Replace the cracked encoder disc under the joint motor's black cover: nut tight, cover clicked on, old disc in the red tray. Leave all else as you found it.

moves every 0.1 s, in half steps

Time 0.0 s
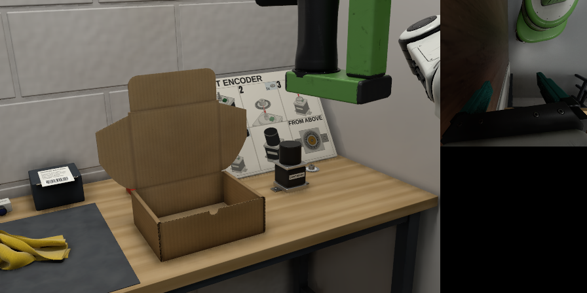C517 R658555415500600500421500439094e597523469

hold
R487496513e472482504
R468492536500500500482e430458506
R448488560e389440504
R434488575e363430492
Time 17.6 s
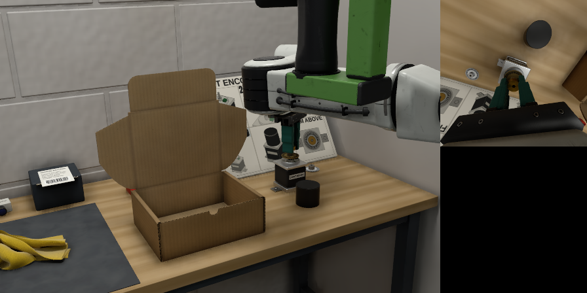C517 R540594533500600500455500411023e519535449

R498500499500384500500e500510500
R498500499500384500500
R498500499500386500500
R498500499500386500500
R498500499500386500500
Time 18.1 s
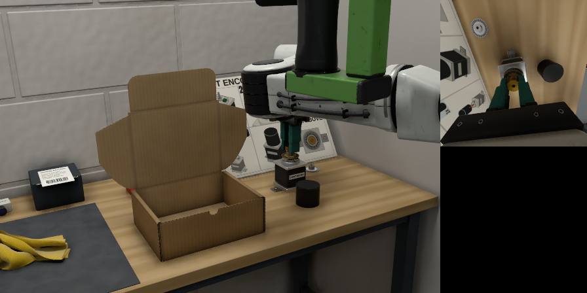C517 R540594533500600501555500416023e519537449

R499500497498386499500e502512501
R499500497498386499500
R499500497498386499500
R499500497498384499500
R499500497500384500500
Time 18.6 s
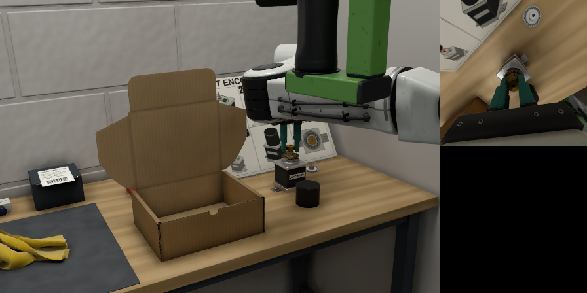C517 R540594533500600500600500505023e519539449

R499500497500386500500
R499500497498386499500e503516499
R499500497498386499500
R499500497500386500500
R499500497500386500500
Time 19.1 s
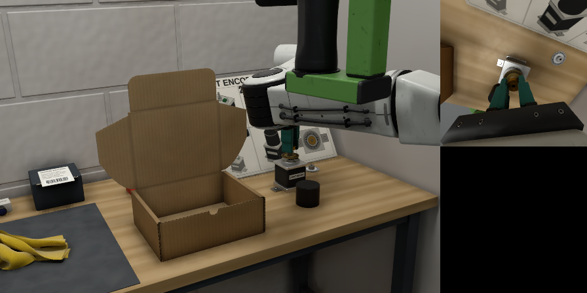C517 R540594533500600500547500588023e520541449

R499500497500386500500
R499500497500386500500
R499500497500384500500
R499500497498392499510e506518501
R499500497498428499500
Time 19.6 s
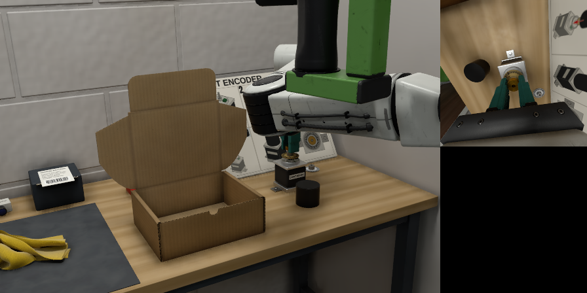C517 R540594533500600500452500588023e521544449

R499500497500468500500
hold
hold
R500500500500500500500
hold
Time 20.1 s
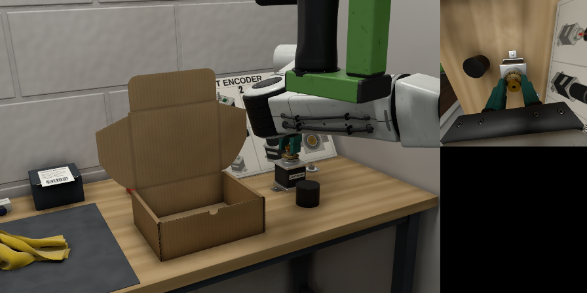C517 R540594533500600500445500584033e521545449

hold
hold
hold
R501498498500546500500
R501498498500592500500
R500498500500612500500
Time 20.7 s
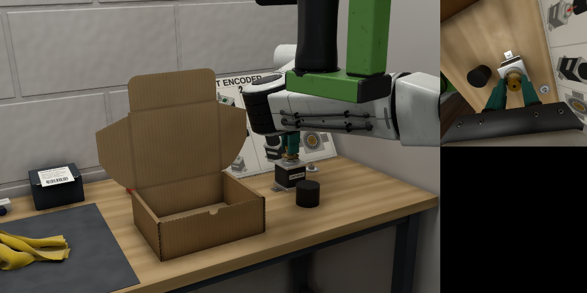C517 R540594533500600500484500599033e520544449

R500500500500614500500
R500498500500616500500
R500500500500614500500
R500498500500614500500
R500498500500614500500
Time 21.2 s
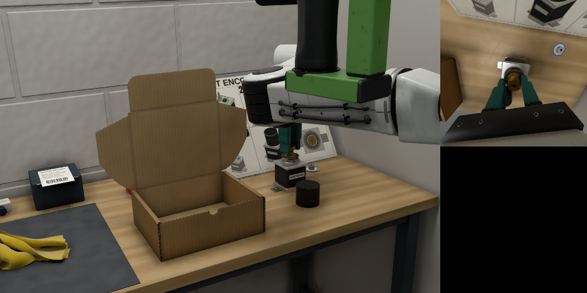C517 R540594533500600500577500563033e520540449

R500500500500614500500e500500500
R500500500501614498500
R500500500501614498500
R500498500500614500500
R501498498500614500500
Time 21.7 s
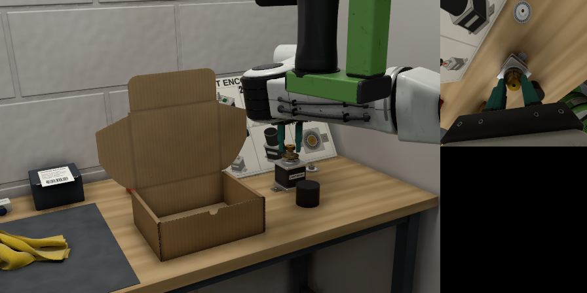C517 R540594533500600500594500466033e519538449

R500498500500614500500
R500500500500614500500
R502500501500616500500
R500498500500616500500
R500498500500614500500
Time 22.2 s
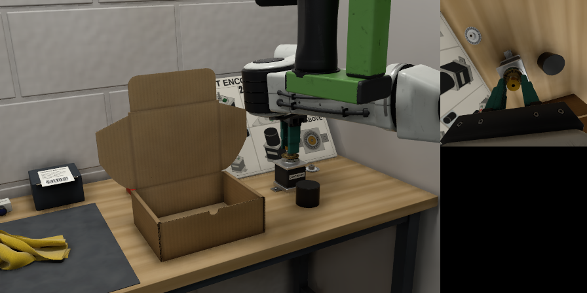C517 R540594533500600500517500402033e519536449

R501500498500614500500
R501500498500614500500e498502496
R500498500500614500500
R500500500500614500500
R500500500500614500500
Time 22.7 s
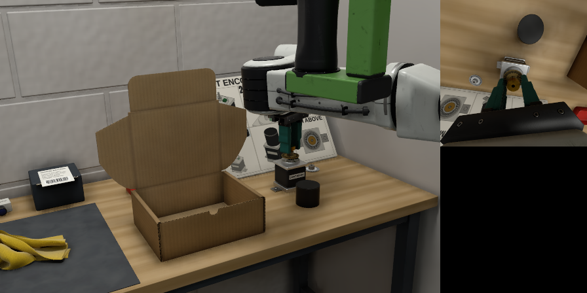C517 R540594533500600500424500435033e519535449

R500500500500614500500
R500498500500614500500
R500498500500608500482
R500498500500572500500
R500498500500524500500
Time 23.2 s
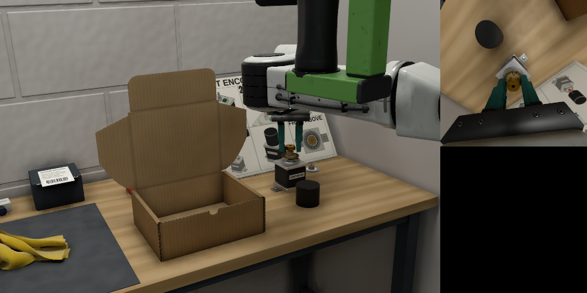C517 R540594533500600500401500512032e519534449

R501500498500462500500e500510500
R501500498500414500500
R498500499500390500500
R498500499500386500500
R498500499500386500500
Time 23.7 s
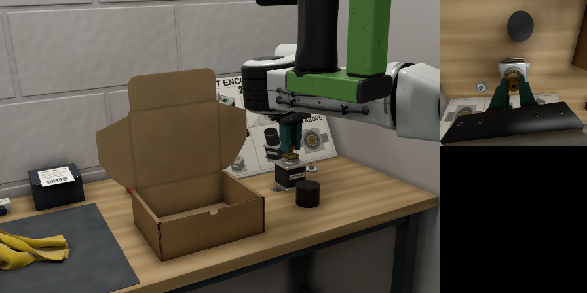C517 R540594533500600500423500436023e519535449

R498500499500384500500
R498500499500384500500
R498500499500386500500
R498500499500386500500e499510497
R498500499500386500500
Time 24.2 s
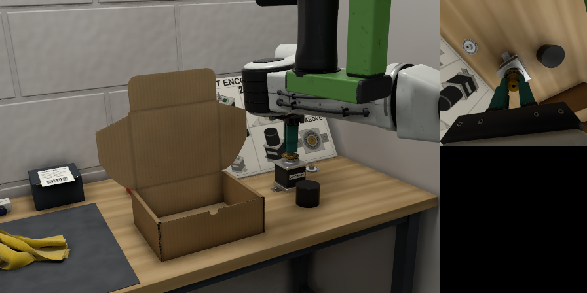C517 R540594533500600500516500401023e519536449

R498500499500384500500
R497500498500384500500
R498500496500386500500
R498500496498386499500
R498500499498386499500e503512502
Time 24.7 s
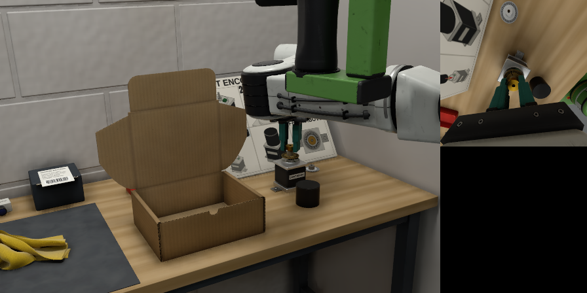C517 R540594533500600500593500464023e519537449

R498500499500386500500
R498500499500384500500
R498500499500384500500
R498500499500386500500
R498500499500386500500e501514498
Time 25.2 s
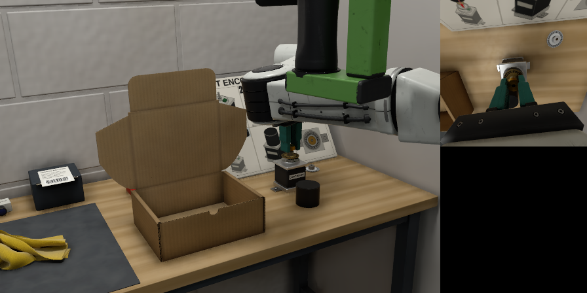C517 R540594533500600500579500562023e519539449

R498500499500386500500
R498500499500386500500
R498500499500386500500
R498500499500384500490
R498500499500384500500
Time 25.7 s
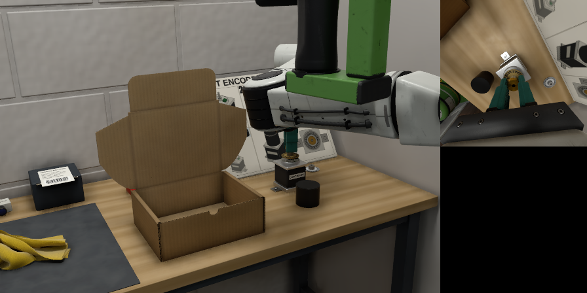C517 R540594533500600500486500599023e520542449

R498500499500392500510e504518500
R499500497500428500500
R499500497500468500500
hold
hold
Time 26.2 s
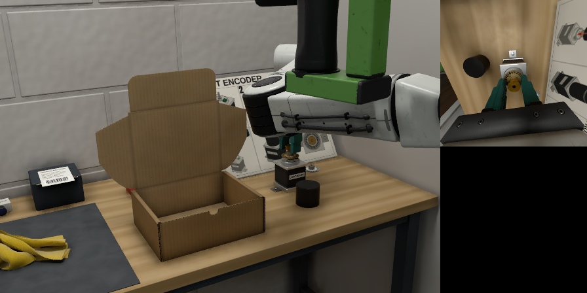C517 R540594533500600500445500584033e520545449

R500498500500500500500
hold
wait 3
R500500500500546500500
R500500500500592500500
R500500500500612500500
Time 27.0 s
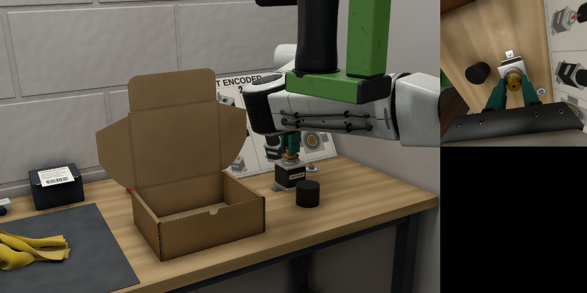C517 R540594533500600500475500597033e520543449

R500498500500614500500
R500498500500616500500
R501500498500614500500
R500500500500614500500
R500500500500614500500
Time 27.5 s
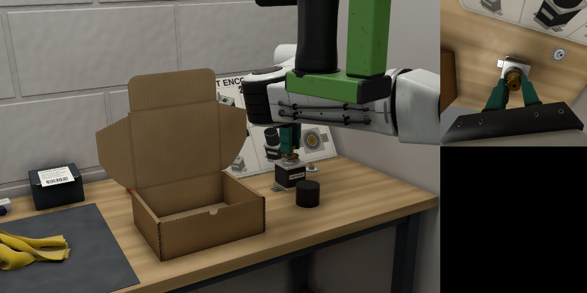C517 R540594533500600500570500571033e520540449

R500498500500614500500e501496503
R501498498500614500500
R500498500500614500500
R500498500500614500500
R500500500500614500500
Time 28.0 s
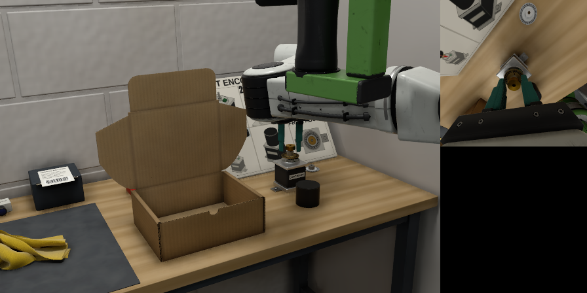C517 R540594533500600500597500476033e519538449

R501500498501614498500
R500500500501614498500
R500498500500616500500
R500498500500616500500e500496500
R500498500500614500500
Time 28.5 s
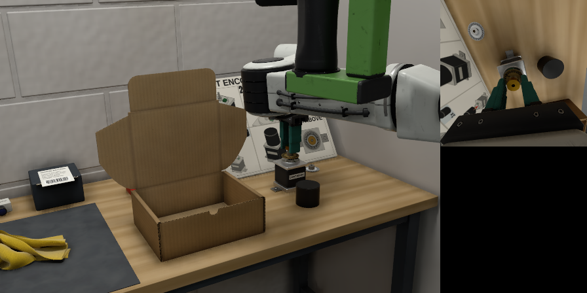C517 R540594533500600500527500404033e519536449

R500500500500614500500
R500498500500614500500
R501500498500614500500
R500500500500614500500
R500500500500614500500
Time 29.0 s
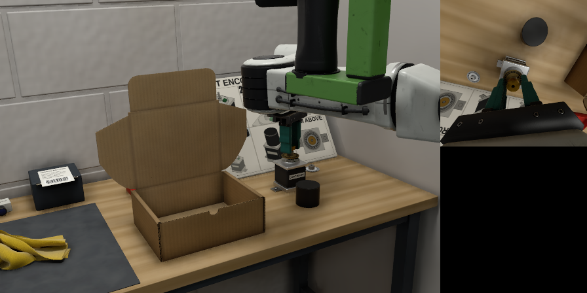C517 R540594533500600500431500427033e519534449

R500498500500614500500e502504501
R501498498500614500500
R501500498500608500482
R500500500500572500500
R500498500500524500500
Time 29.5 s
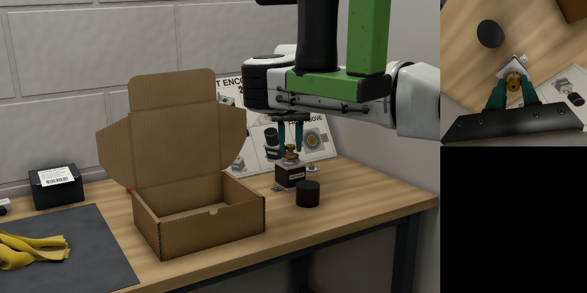C517 R540594533500600500401500511033e519534449

R500498500500462500500
R500498500500414500500
R500500500500390500500
R498500499500386500500
R498500499499384502500
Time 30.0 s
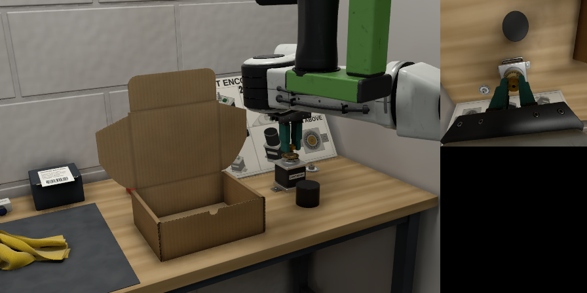C517 R540594533501600500417501445024e519534449

R498500499499384502500e502510501
R498500499500386500500
R498500499500386500500
R498500499499386502500
R498500499499386502500
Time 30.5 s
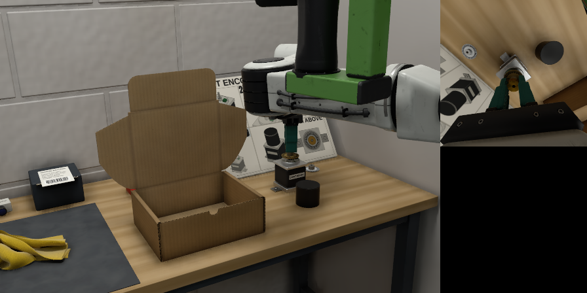C517 R540594533500600500506500400024e519536449

R497500498500386500500
R497500498500384500500
R498500496500384500500e501512503
R498500496498386499500
R498500496498386499500
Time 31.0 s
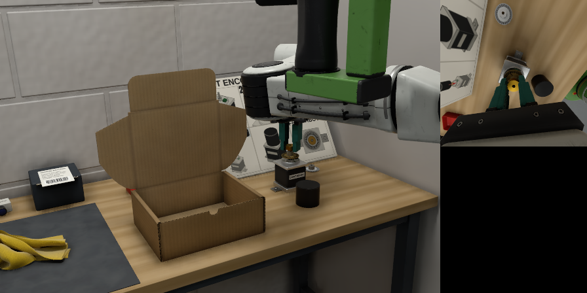C517 R540594533500600501589500454023e519538449

R499500497499386502500
R498500499499386502500
R498500499500386500500
R498500499499384502500
R498500499497384501500e504512500
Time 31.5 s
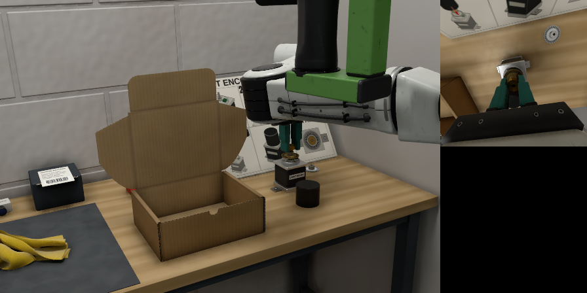C517 R540594533500600500584500554023e519539449

R498500499500386500500
R498500499500386500500
R498500499500386500500
R498500499500386500500
R498500499498386499490e504514500
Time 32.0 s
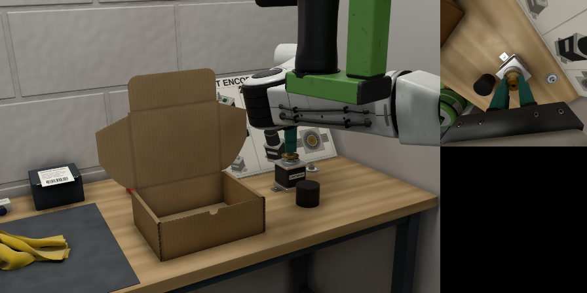C517 R540594533500600501497499600023e520542449

R499500497498392499510
R499500497499428502500
R499500497499468502500
R499500497498490499500
hold
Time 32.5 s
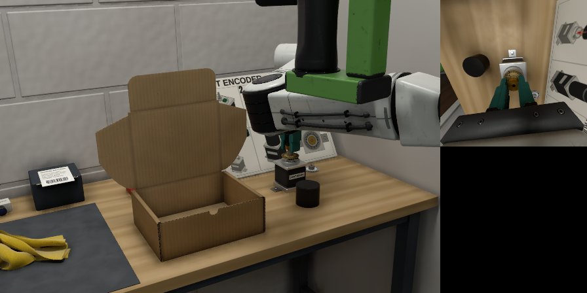C517 R540594533500600501445500584023e520544449

hold
hold
hold
hold
R500498500
hold
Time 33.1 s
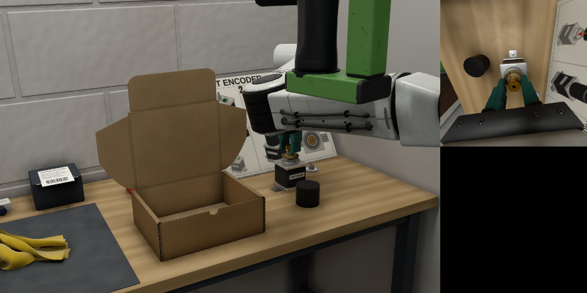C517 R540594533500600500445500584033e520544449

hold
hold
R500500500500546500500
R500500500500592500500
R500498500502612501500
R500498500502614501500
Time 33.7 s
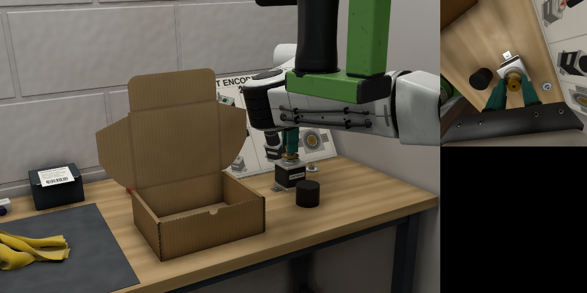C517 R540594533500600500495500600033e520542449

R501500498500616500500e499494502
R500498500500614500500
R500500500500614500500
R500498500500614500500
R503500499500614500500
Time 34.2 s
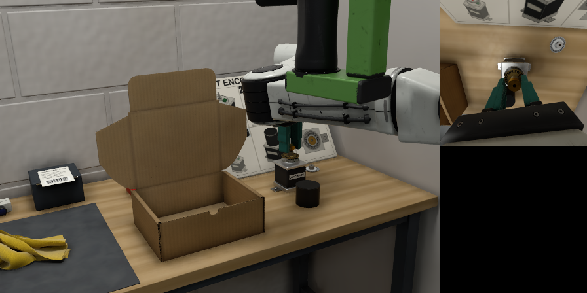C517 R540594533500600500583500555033e519539449

R500498500500614500500
R500498500500614500500
R500500500500614500500e498498496
R501500498500614500500
R500500500500614500500
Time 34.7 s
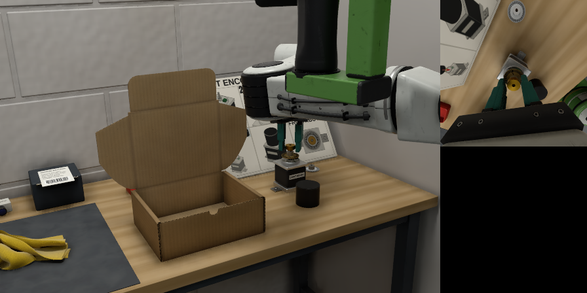C517 R540594533500600500590500456033e519537449

R500498500500614500500
R500500500500614500500
R500498500498614499500
R500498500498614499500
R500498500500616500500
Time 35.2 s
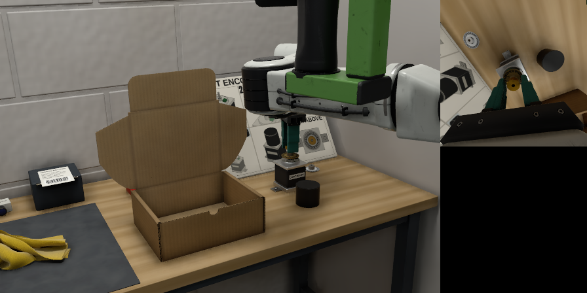C517 R540594533500600500508500400033e519535449

R500500500500616500500e499500497
R500500500500614500500
R501500498500614500500
R501498498500614500500
R500498500500606500482
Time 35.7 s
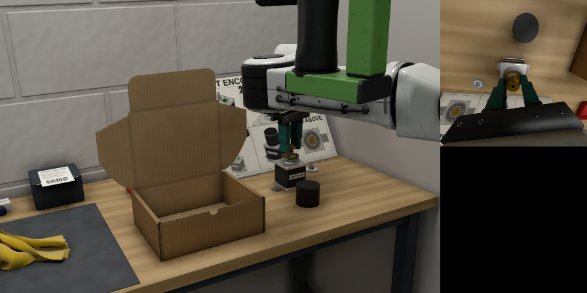C517 R540594533500600500418500443033e519534449

R500498500500572500500
R500500500500524500500
R500500500500462500500
R500498500500414500500e502512501
R500498500500390500500
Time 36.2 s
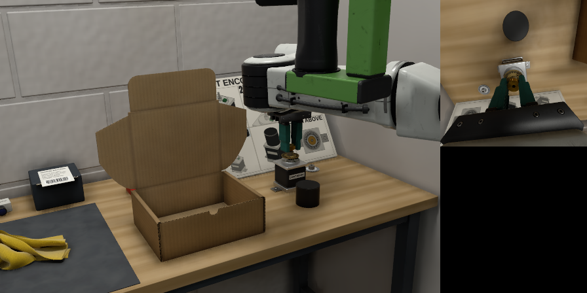C517 R540594533500600500417500444023e519534449

R498498499500384500500
R498498499500384500500
R498498499500386500500
R498498499500386500490
R498496499500384500500
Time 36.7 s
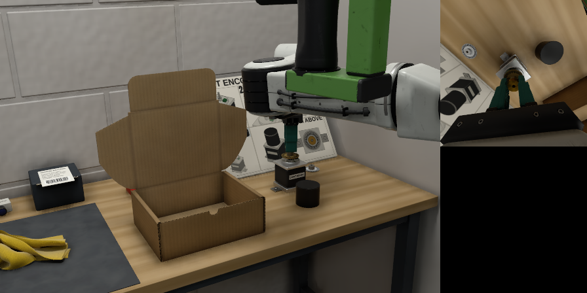C517 R540594533500600500506500400023e519536449

R498496499500384500500
R497496498500384500500
R498496496500384500500
R498496496500384500500e498510499
R498496496500386500500
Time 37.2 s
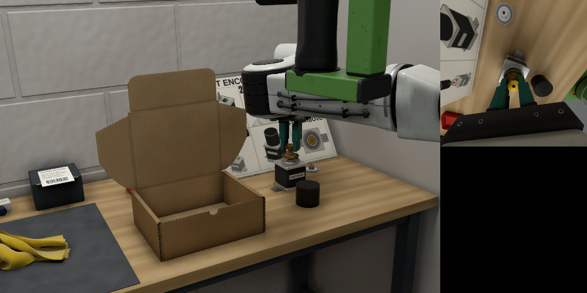C517 R540594533500600500590500456023e519537449

R499496497500386500500
R499496497500384500500
R499494497498384499500
R499494497498384499500
R499494497500384500500e499510497
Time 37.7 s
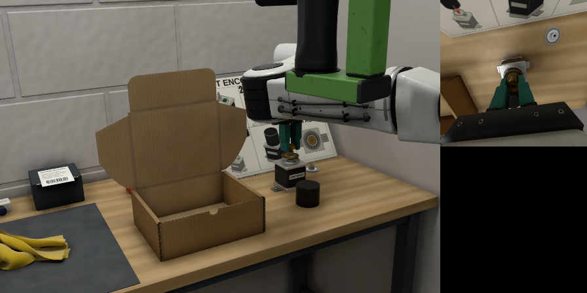C517 R540594533500600500583500555023e519539449

R499494497500386500500
R499494497498386499500
R499498497498386499500
R501500498500384500500
R501498498499384502500e504516500
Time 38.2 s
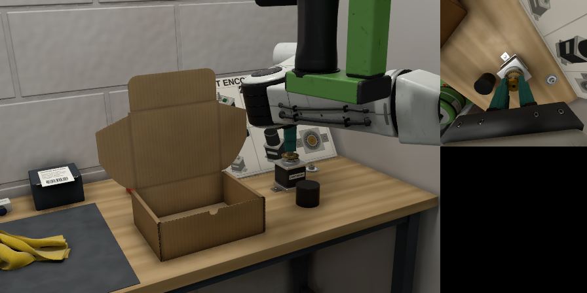C517 R540593533500600500494500600023e520541449

R500498500500392500500
R502500501500432500500
R500498500500474500500
hold
hold
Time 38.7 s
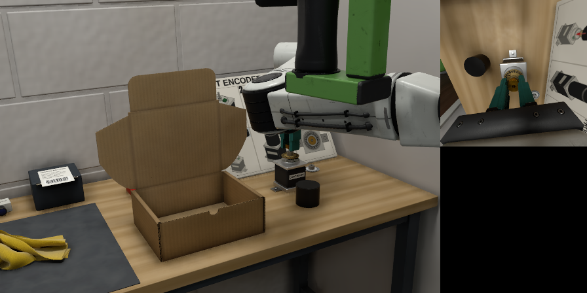C517 R540593533500600500445500584023e520543449

R507482500500502500500
R520470498500508500500
R547484496500530500500
R570514494500552500500
R580544493500566500500
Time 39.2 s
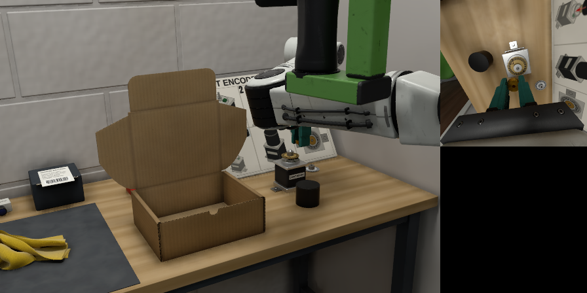C517 R549591532500600500463500593023e522542451

R576564491500572500500
R570578490500574500500
R561580489500574500500
R549580490500566500500
R533574492501556498500
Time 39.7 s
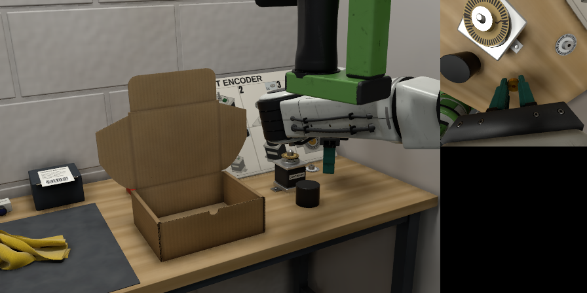C517 R566610530500600500527500596023e527551453

R517560496501532498500
R506542499500512500515
hold
hold
hold
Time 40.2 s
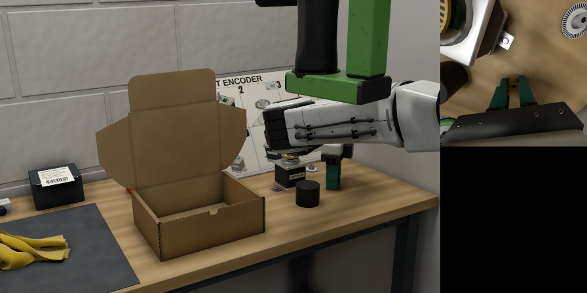C517 R568620529500600500541500591028e529555453

hold
hold
hold
hold
R498470499500500500497
R494442501500496500500
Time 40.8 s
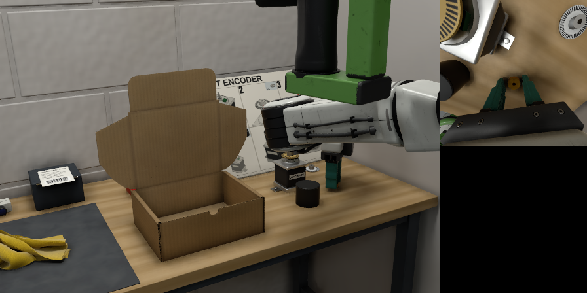C517 R568616529500600500541500591038e529554453

R482426503502484501500
R469426504500470500500
R456428506500464500500
R449432506500462500500
R444438507498462499500
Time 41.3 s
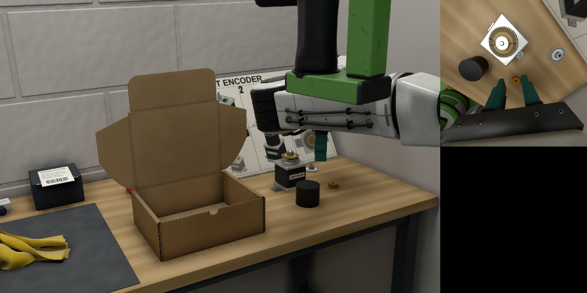C517 R558597530500600500514500599035e524545452

R438444508498462499500e486480491
R433460510500464500500e486484491
R431478509500466500500e486486491
R444502507500474500500e492498495
R466524505500482500500
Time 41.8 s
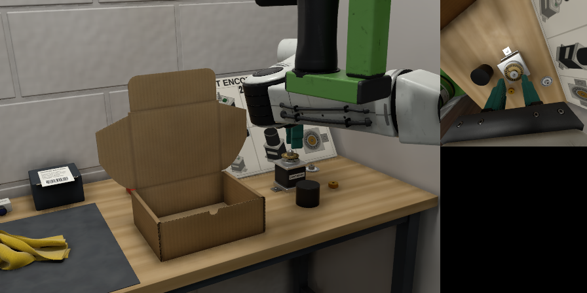C517 R542592533501600500485500599035e520541450

R487534501
R496528500499498502474
R500518500
R502508501502500501500
R500502500
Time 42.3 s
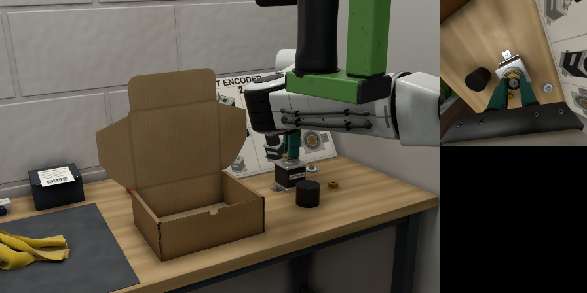C517 R541597533500600500483500598023e521544449

hold
hold
hold
hold
hold
R500480500
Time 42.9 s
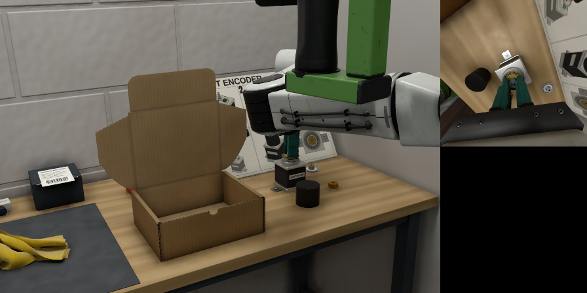C517 R541597533500600500483500598016e520544449

R501460498
R506440494500504500500
R513430487498508499500
R525416475500512500500e486448496
R536412466500514500500e480434487
